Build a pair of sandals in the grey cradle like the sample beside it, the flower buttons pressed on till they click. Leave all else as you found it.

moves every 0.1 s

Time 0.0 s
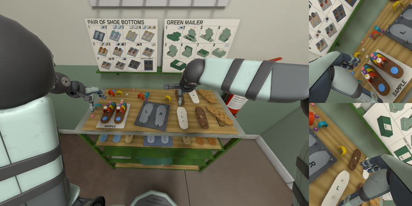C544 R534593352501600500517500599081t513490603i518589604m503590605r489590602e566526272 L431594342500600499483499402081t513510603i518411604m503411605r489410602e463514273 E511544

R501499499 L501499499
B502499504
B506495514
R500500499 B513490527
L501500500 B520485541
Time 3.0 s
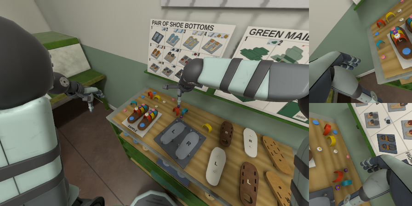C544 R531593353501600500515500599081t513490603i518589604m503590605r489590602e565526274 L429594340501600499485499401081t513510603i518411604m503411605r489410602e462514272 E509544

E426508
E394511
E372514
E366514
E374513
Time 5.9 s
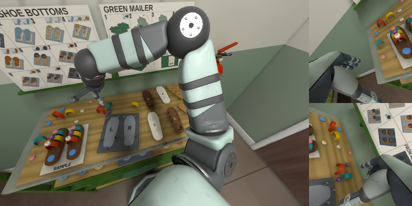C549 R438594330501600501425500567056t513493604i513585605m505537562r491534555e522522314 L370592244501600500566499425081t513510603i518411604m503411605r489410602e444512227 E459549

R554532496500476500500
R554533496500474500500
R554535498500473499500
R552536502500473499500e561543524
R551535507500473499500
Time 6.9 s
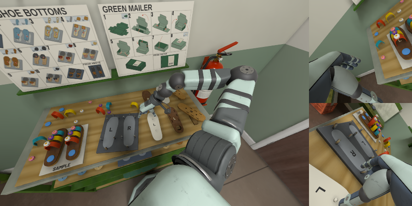C549 R492629330500600501402500482055t513493604i513585605m505537562r491534555e582564326 L370592244501600500566499425081t513510603i518411604m503411605r489410602e443512226 E459549

R531521484500492499500e525549487
R519519492
R508512498501499499500
R503504499
hold
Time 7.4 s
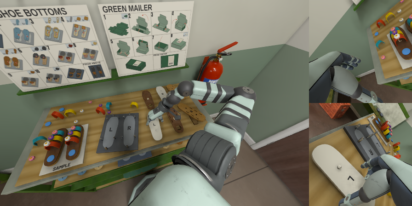C549 R502637326500600501403500475055t513493604i513585605m505537562r491534555e590580322 L370592244501600500566499425081t513510603i518411604m503411605r489410602e443512226 E459549

hold
hold
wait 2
R500498498
hold
hold
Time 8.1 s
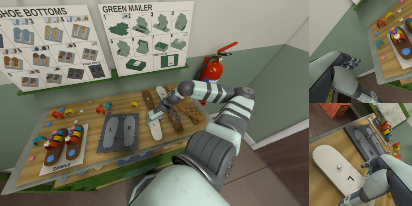C549 R502637326500600502403501475055t513493604i513585605m505537562r491534555e590580322 L370592244501600500566499425081t513510603i518411604m503411605r489410602e443512226 E459549

hold
R499504498
R498508497499500501500t500503500i500498500
R498511498t500506500i500495500
R499510499t500506500i500495500
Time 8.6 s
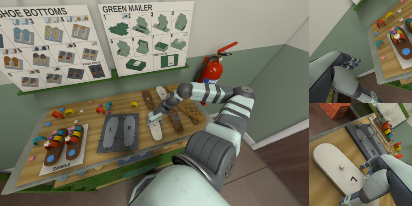C549 R501640326500600500403500475049t513497604i513581605m505537562r491534555e589580322 L370592244501600500566499425081t513510603i518411604m503411605r489410602e443512226 E459549

R500506499t500505500i500495500
Rt500506500i500495500
Rt500506500i500495500
Rt500506500i500495500
Rt500502500i500498500
Rt500506501i500494501m500500499r500500499
Rm500500497r500500497
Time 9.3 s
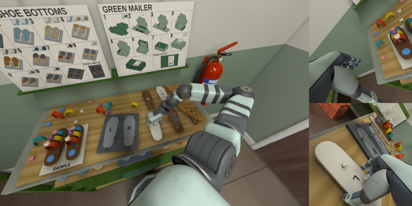C549 R501641326499600500403500475041t513503604i513576605m505537562r491534555e589580322 L370592244501600500567499425081t513510603i518411604m503411605r489410602e443512226 E459549

R500494499t500506500i500493500
R499487499t500506500m500500497
R492481500m501500497r500500498
R482477503501501500500i500495500r500500498e483468512
R466480507501503500500m500500498e468453520
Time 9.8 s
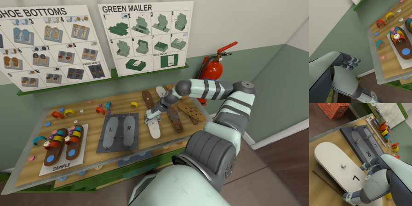C549 R497634327499600501403500475039t512504605i512574605m505537557r491534551e586573325 L370592244501600500567499425081t513510603i518411604m503411605r489410602e442512226 E459549

R453486508500504500500
R445490498500505500500m500500499r500501499
R443491486500506500500
R444491478500506501500t501506500i501494500r500501499
R445491476500506501500
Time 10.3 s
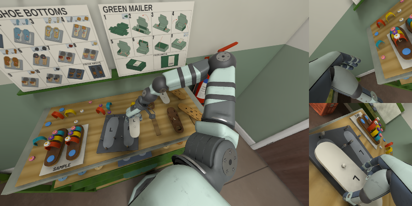C549 R473630325500600501401501483038t512505605i512574605m505537556r491535550e557550334 L370592244501600499567499425081t513510603i518411604m503411605r489410602e443512226 E459549

R444491480500506501500
R443492486500506501500e438489498
R447497490500505501500e444496496
R455503492500504501500e453501495
R473510495e468507497
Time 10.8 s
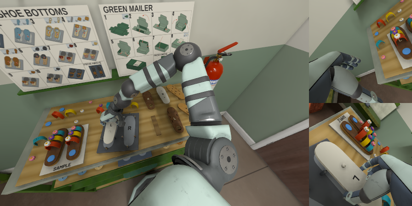C549 R442627316500600500400500494037t513506605i513573605m506537556r491535550e527545333 L370592244501600500567499425081t513510603i518411604m503411605r489410602e443512226 E459549

R490514498e483510501
R500510500e493508502
R502503500e497504501
Re499502500
Rt500507500i500494500
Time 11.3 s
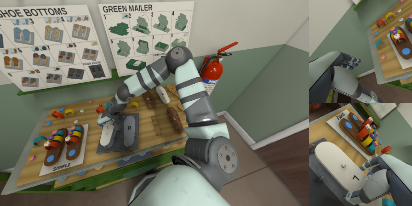C549 R439631315499600500400499494037t513506605i513573605m506537556r491535550e522547333 L370592244501600500567499425081t513510603i518411604m503411605r489410602e443512226 E459549

R501500499
R501503500499500499500
R502507501498500499500
R502509500
R502511500
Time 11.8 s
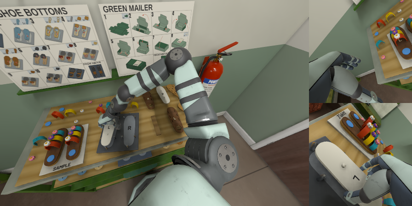C549 R439633316500600499400500494036t513507605i513573605m506537556r491535550e522548334 L370592244501600500566499425081t513510603i518411604m503411605r489410602e443512226 E459549

R501512499
R501512499t500504500i500495500
R501508499t500501500i500498500
Rt500499500i500501500
hold
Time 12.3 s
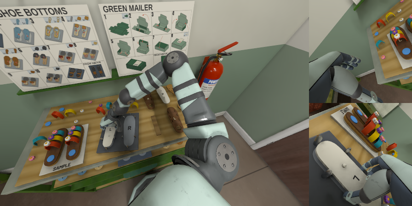C549 R439639316500600499400500494037t513506605i513573605m506537556r491535550e521551335 L370592244501600500567499425081t513510603i518411604m503411605r489410602e443512226 E459549

Rt500499500i500501500
Rt500499500i500501500
Rt500497500i500503500
Rt500493500i500507500m500500502r500499502
Ri500506500m500500504r500499504
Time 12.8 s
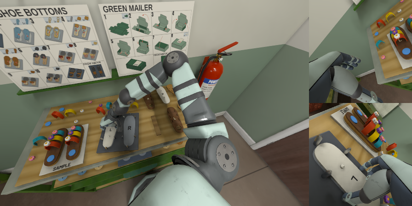C549 R439639316500600499400500494040t513504605i513576605m506537556r491535550e521551335 L370592244501600500567499425081t513510603i518411604m503411605r489410602e443512226 E459549

Rm500500505r500499504
Rr500500503
R501500499m500500503r500500502
hold
hold
R501500500r500500501
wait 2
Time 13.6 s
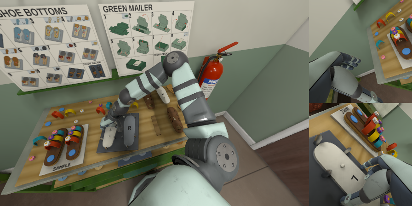C549 R439639316500600499400500494049t513498605i513581605m506537562r491534555e521551335 L370592244501600500567499425081t513510603i518411604m503411605r489410602e443512226 E459549

R501491499
R503482501t500498500i500501500
R514478511501499500500t500496500i500504500
R528480522502498500500t500496500e536494504
R540487534504496500500
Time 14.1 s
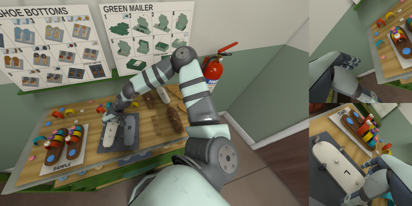C549 R445631321500600500400500493054t513494605i512585605m506537562r491534556e530547335 L370592244501600500566499425081t513510603i518411604m503411605r489410602e444512226 E459549

R548495540505495501500
R550499542506495501500
R550499542507495500500
R549499542507495500500
R549499542507495501500e546517493
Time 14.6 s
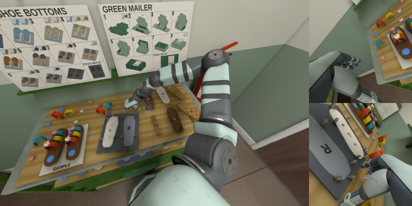C549 R470630344498599511401500484055t513493604i512585605m506537562r491534556e557551334 L370592244501600500566499425081t513510603i518411604m503411605r489410602e443512226 E459549

R549499542506495501500e543520492
R550500542506494501500e537517490
R550499542507494501500e529516490
R549499542507495501500
R548499542507495501500
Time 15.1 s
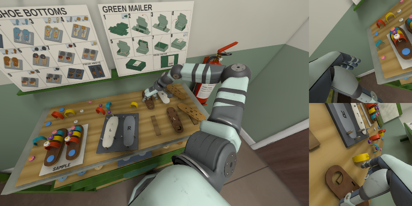C549 R496630367493597522403499474055t513493604i512585605m506537562r491534556e577561329 L370592244501600500566499425081t513510603i518411604m503411605r489410602e443512226 E459549

R548500541507495501500
R546503538506496501500
R540507534504497501500
R526513522503498500500
R511517509
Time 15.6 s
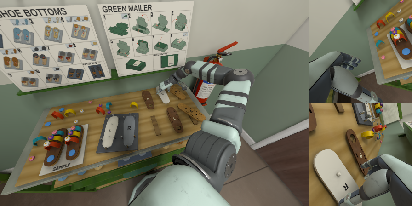C549 R516632386489595529405499468055t513493604i512585605m506537562r491534556e579564328 L370592244501600500566499425081t513510603i518411604m503411605r489410602e442512226 E459549

R503512500
R500503498
hold
hold
hold
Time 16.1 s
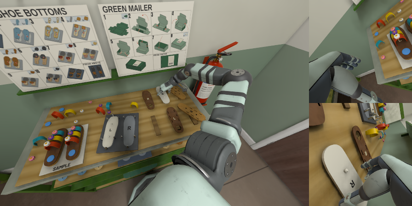C549 R517637387489595530405500467055t513493604i512585605m506537562r491534556e579565329 L370592244501600500567499425081t513510603i518411604m503411605r489410602e443512226 E459549

hold
hold
R499498498
hold
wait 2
R498502503
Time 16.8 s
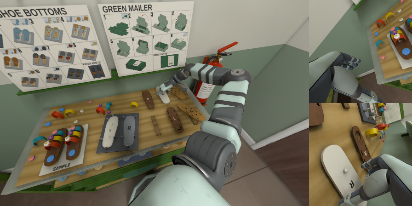C549 R517636387489595530405500467055t513493604i512585605m506537562r491534556e579565329 L370592244501600500567499425081t513510603i518411604m503411605r489410602e443512226 E459549

R497506508t500502500i500499500
R497510508t500505500i500495500
R498511504
R499507501t500504500i500495500
Rt500504500i500495500
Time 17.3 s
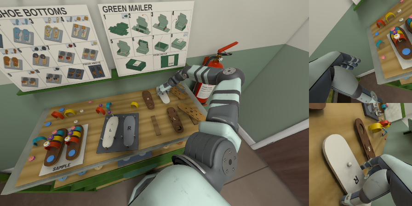C549 R516641390489595530405500467047t513499605i513579605m506537562r491534556e575565331 L370592244501600500566499425081t513510603i518411604m503411605r489410602e443512226 E459549

Rt500505500i500495500
Ri500495500
Rt500504500i500495500
Rt500502500i500497500
R500498498t500505500i500494500m500500498r500500498
R500493496500500501500m500500497
R501488493t500507500i500494500r500500497
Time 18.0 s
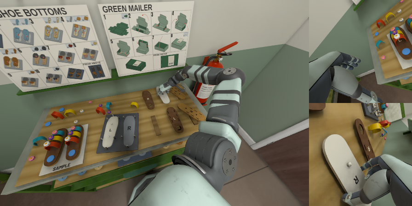C549 R516640390489595530405499467041t513502604i512574605m506537561r491534554e575565331 L370592244501600500566499425081t513510603i518411604m503411605r489410602e443512226 E459549

R502482485i501493500m500500497
R500479475500501500500t500507500m500500497r500500498
R488481463500502500500r500500498e523515486
R475486454500503500500e521524488
R467489452500504499500e511521494
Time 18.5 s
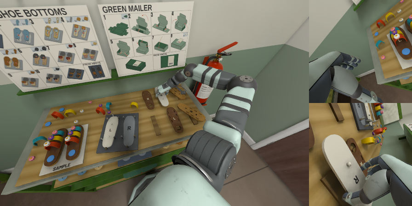C549 R511632376489595530405499470038t513504604i513573605m506537557r491534551e586571325 L370592244501600500567499425081t513510603i518411604m503411605r489410602e442512226 E459549

R462491452500504499500m500500499r500501498
R461493452500504500500
R460493453500504501500
R459493456500504501500
R456493459500504500500
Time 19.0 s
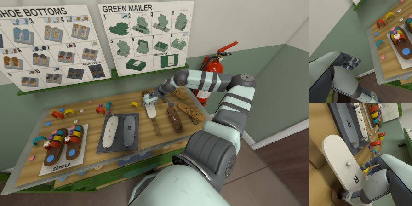C549 R493629354492595531403499477038t513505604i513573605m506537556r491535549e582566327 L370592244501600500566499425081t513510603i518411604m503411605r489410602e443512226 E459549

R452493463499504500500
R450493464499504501500
R456494458500504501500
R466495451500504501500
R478499450
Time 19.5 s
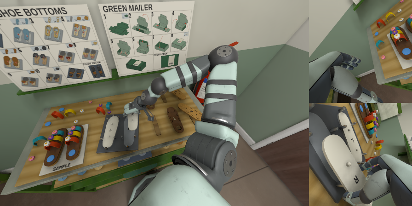C549 R468626330494595532401499485037t513505604i513572605m506537556r491535549e555545332 L370592244501600499567499425081t513510603i518411604m503411605r489410602e443512226 E459549

R487504454500502500500
R493511471
R497515488
R500512498
Rt501507500i499493500
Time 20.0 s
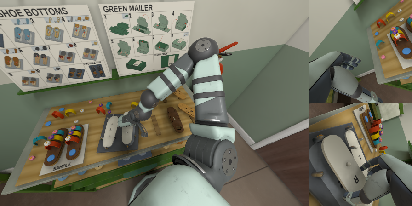C549 R464631317495595532401499487037t513505604i513572605m506537556r491535549e540541332 L370592244501600500567499425081t513510603i518411604m503411605r489410602e443512226 E459549

hold
hold
hold
hold
hold
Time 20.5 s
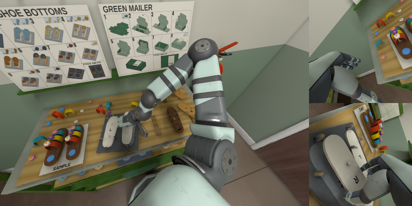C549 R464631317495595532401499487036t514506604i512571605m506537556r491535549e540541333 L370592244501600500567499425081t513510603i518411604m503411605r489410602e443512226 E459549

R501500500
hold
hold
R500499499
Rt499506500i501494500
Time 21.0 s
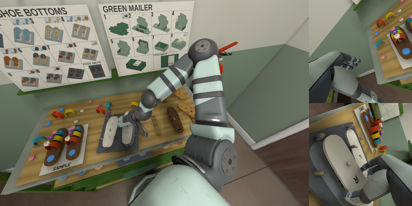C549 R464631318495595532401499487036t514506604i512571605m506537556r491535549e540542333 L370592244501600500566499425081t513510603i518411604m503411605r489410602e443512226 E459549

R500500500499499500500
R501503501496498499500
R502504501496498499500
R502503500497499499500
R500504500498499499500
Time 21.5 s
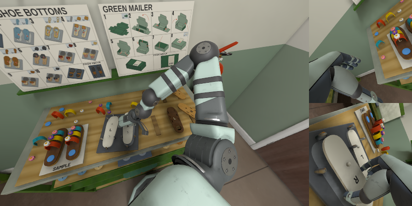C549 R465633318496596527401500485036t513506604i512571605m506537556r491535549e542544334 L370592244501600500566499425081t513510603i518411604m503411605r489410602e443512226 E459549

R500508499
R501511499
R501512499
R501509499t500503500i501497500
R500505500t501500500i500500501
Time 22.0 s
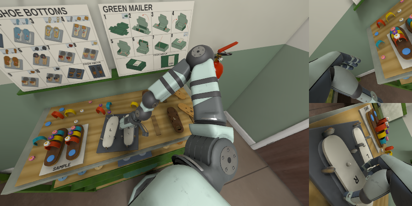C549 R465638318496597526401500484036t513506604i512571605m506537556r491535549e540547335 L370592244501600500567499425081t513510603i518411604m503411605r489410602e443512226 E459549

Rt500499500i500501500
Rt500499500
Rt500499500i500501499
R501499499t500499500i500501500
Rt500495500i500505500
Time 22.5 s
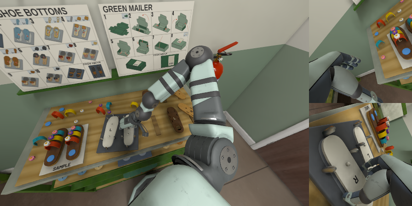C549 R464639318496596526401500484039t513504604i513574605m506537556r491535549e540548336 L370592244501600500567499425081t513510603i518411604m503411605r489410602e443512226 E459549

Rt500492500i500508500m500500503r500499503
Rt500494500m500500505r500499504
Rr500499505
R500496499i500501500m500500503
R500488499m500500502r500500502
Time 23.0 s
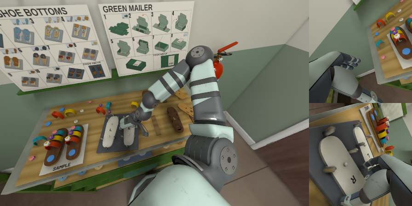C549 R464638318496596526401500484050t513497604i513581605m506537561r491534554e540547335 L370592244501600500566499425081t513510603i518411604m503411605r489410602e443512226 E459549

R503482506t499498500i500502500r500500501e514494497
R507479520t499496500i500504500r500500501
R514482534501498501500
R525490544502495501500
R536496547503493500500
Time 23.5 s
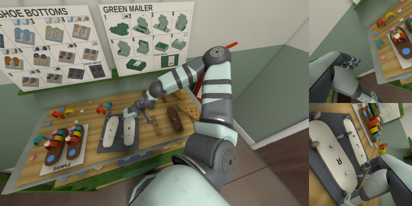C549 R470630331494596527402500481056t512493604i512586605m506537562r491534555e557549334 L370592244501600500566499425081t513510603i518411604m503411605r489410602e443512226 E459549

R546498543503492500500
R550499538503491501500e558538484
R549500538503491501500e549540483
R546500541503491501500e533538486
R545499542504491501500e523536488
